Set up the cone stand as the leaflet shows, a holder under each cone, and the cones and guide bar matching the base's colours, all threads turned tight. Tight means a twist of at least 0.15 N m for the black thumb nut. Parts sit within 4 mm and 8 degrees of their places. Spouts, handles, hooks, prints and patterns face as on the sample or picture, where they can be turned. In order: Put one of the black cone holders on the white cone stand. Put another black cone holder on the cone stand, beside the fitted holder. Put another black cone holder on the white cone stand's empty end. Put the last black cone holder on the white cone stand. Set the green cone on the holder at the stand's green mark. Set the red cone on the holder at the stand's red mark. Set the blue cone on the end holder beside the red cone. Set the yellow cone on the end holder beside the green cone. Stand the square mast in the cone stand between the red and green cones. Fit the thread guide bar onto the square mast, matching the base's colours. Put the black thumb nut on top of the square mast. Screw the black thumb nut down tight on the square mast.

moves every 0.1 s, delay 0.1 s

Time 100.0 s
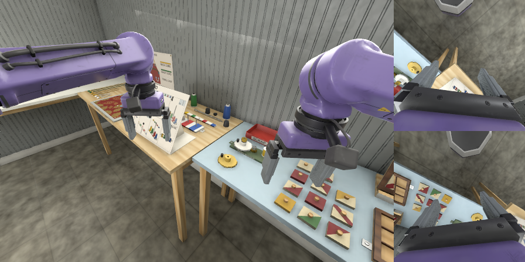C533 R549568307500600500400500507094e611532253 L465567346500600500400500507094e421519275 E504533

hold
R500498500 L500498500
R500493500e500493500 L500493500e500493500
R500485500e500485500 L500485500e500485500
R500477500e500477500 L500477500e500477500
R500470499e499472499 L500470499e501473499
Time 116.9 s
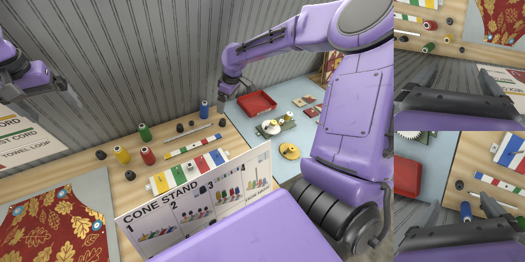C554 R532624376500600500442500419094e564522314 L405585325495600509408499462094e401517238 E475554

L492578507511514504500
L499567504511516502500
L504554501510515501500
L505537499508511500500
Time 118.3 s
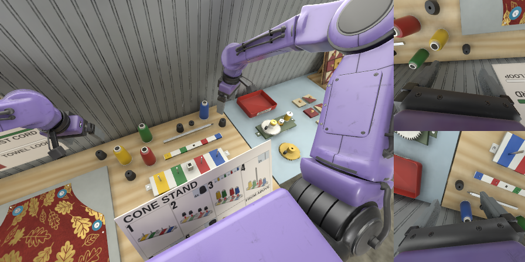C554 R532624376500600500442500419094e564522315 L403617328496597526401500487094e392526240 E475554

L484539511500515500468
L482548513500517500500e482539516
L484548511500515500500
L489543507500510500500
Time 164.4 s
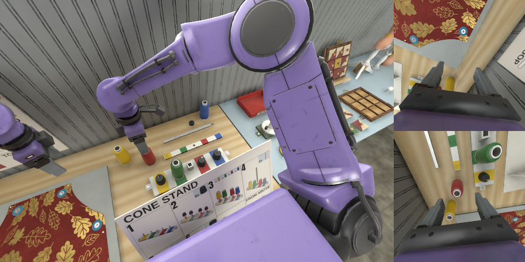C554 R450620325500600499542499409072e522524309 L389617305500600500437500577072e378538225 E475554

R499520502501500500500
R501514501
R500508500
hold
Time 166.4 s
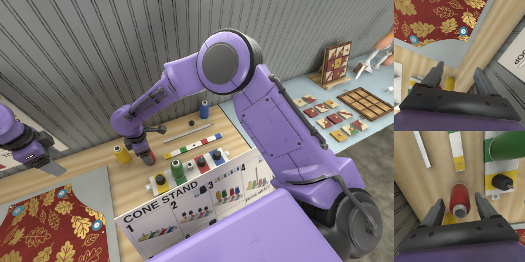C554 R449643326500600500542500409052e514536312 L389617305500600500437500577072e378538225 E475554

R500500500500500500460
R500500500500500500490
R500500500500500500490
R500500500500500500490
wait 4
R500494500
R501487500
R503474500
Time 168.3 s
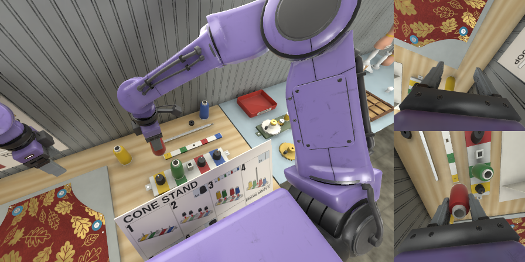C554 R466617325499600501542501409044e536517308 L389616305500600500437500577072e378538225 E475554

R564483494
R566490495
R564498495
R556511495e546502494
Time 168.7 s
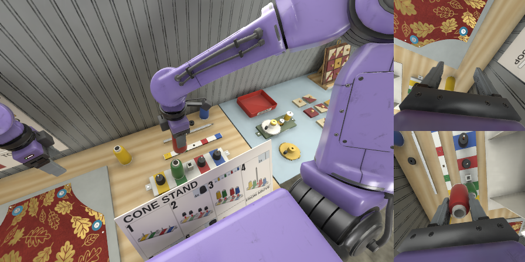C554 R490610323499600501542501409044e561510302 L389616305500600500437500577072e378538225 E475554

R543523496
R527529497
R513529499
R504524500
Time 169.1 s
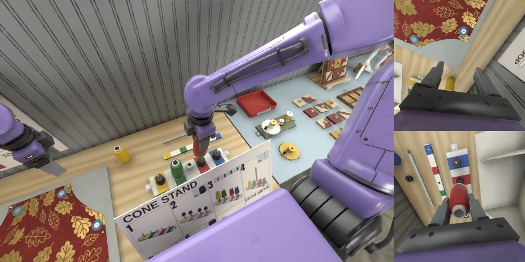C554 R504617322500600500542500409044e567512303 L389617305500600500437500577072e377538225 E475554

R501518500
R501511500
hold
hold
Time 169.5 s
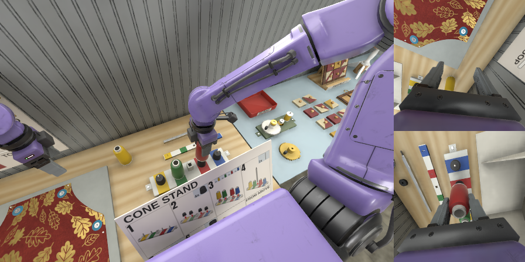C554 R504623322500600500542500409044e565513305 L389617305500600500437500577072e378538225 E475554

hold
hold
R499504499
R499508499
R499514499
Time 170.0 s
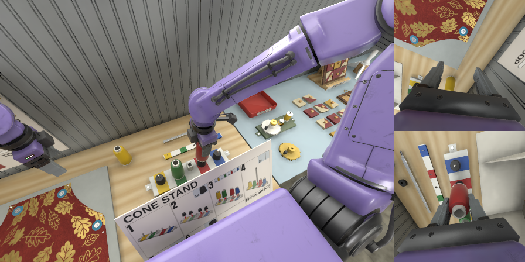C554 R504625321500600500542500409044e564513305 L389617305500600500437500577072e378538225 E475554

R499518500
R500523500
R500528500
R501527500
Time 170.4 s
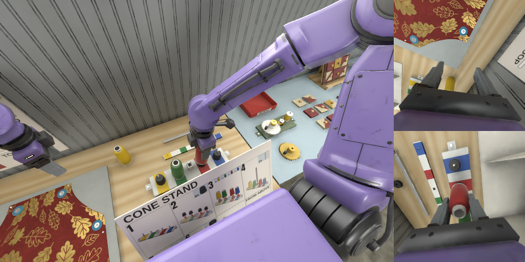C554 R504631321500600500542500409044e561514307 L389617305500600500437500577072e378538225 E475554

R500524500
R500518500
R500514499
hold
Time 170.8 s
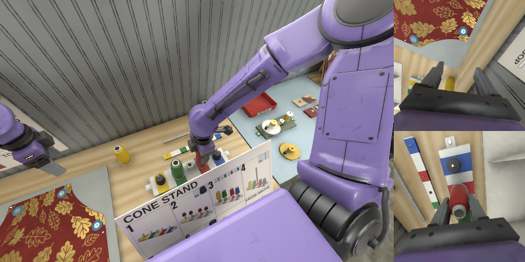C554 R504639321500600500542500409044e554517311 L389617305500600500437500577072e378538225 E475554

hold
hold
R500500500500500500515
hold
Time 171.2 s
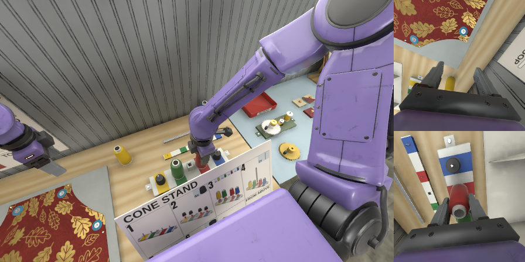C554 R504640321500600500542500409052e553517311 L389617305500600500437500577072e378538225 E475554

hold
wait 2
R501494500e509500500
R501487501
R500473504500503501500
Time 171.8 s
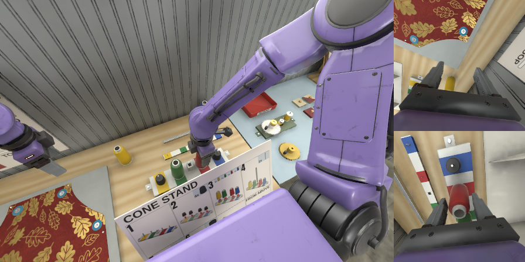C554 R504639321500600500542500409059e555517311 L389617305500600500437500577072e378538225 E475554

R501463509500507502500
R500458518500513504500
R501461526499518506500
R501469532499521507500
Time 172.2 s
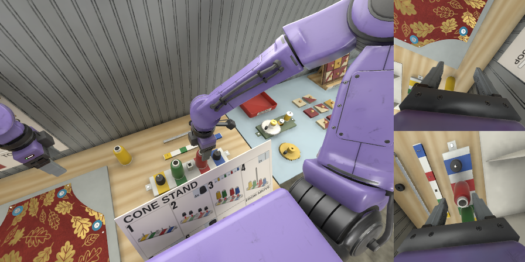C554 R504627325497600501533501406059e565514306 L389617305500600500437500577072e378538226 E475554

R501477534500522507500
R501484534500523507500
R501487534500523507513
R501490534500523507500
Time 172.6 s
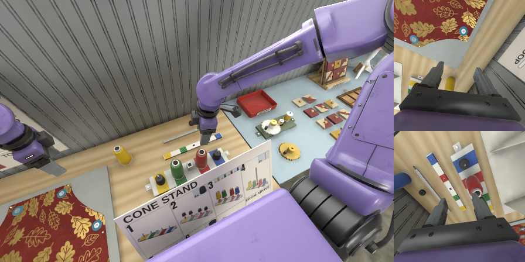C554 R505619336489599502507503400060e571514304 L389617305500600500437500577072e377538225 E475554

R501492535500523507500
R502495535500523507500e505505504
R502496535500523508500
R502498535501522508500
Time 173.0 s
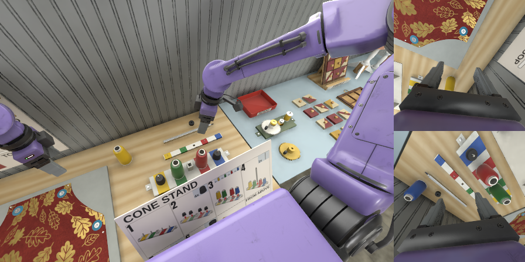C554 R505617348481598505480501402072e572516306 L389617305500600500437500577072e378538225 E475554

R502498535501522507500
R502499535502523507500
R501498535503523506500
R502499535504523506500
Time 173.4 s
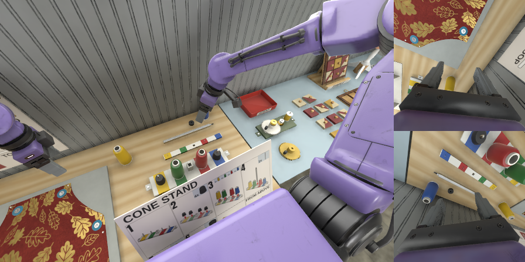C554 R506616360475596512454500411072e571516307 L389617305500600500437500577072e378538225 E475554

R502498536505523506500
R503499536505523506500
R503499536506523505500
R504500536506523504500
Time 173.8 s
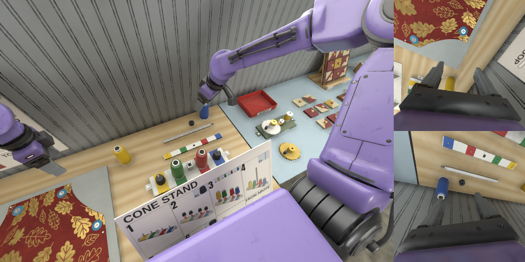C554 R507616372474593524432500427072e565516308 L389617305500600500437500577072e378538225 E475554

R504501536506523504500
R504505536506522504500
R503510534506521504500
R503516526505516503500
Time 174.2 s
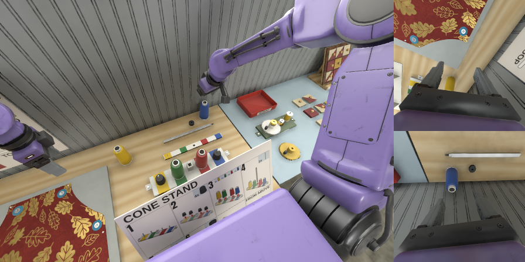C554 R508617385478590537415500447072e555516310 L389617305500600500437500577072e378538225 E475554

R502521516503511502500
R501522507
R501519503
R501512500
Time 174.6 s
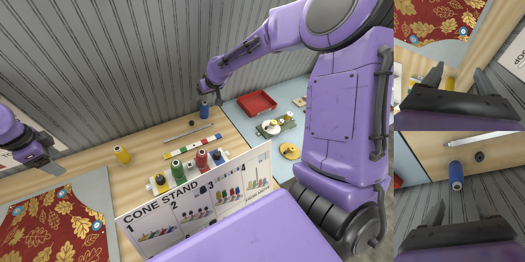C554 R509623390481589542409500458072e549519313 L389617305500600500437500577072e378538225 E475554

hold
hold
hold
hold
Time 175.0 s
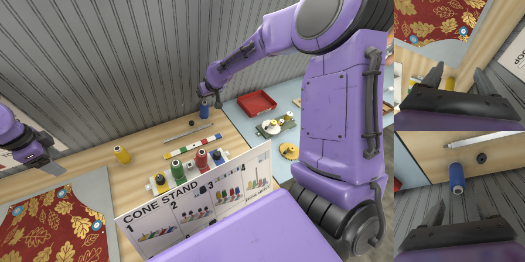C554 R509626390481588542409500458072e548519313 L389617305500600500437500577072e378538225 E475554

R500505500
R500512500
R500523500
R500531499
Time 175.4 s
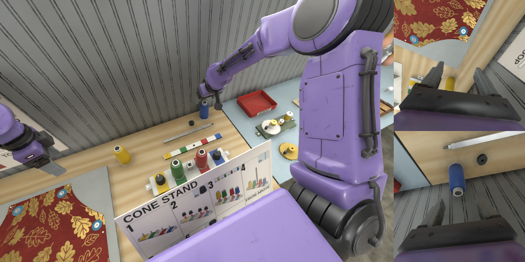C554 R509629390481588542409500458072e547521315 L389617305500600500437500577072e378538225 E475554

R500534499
R500532499
R500525500
R501518500
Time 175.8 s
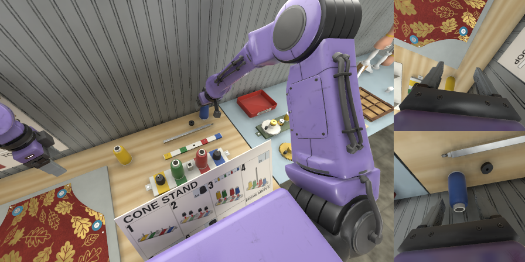C554 R509639390481589542409500458072e544525318 L389617305500600500437500577072e378538225 E475554

R501510500
hold
hold
R500500500
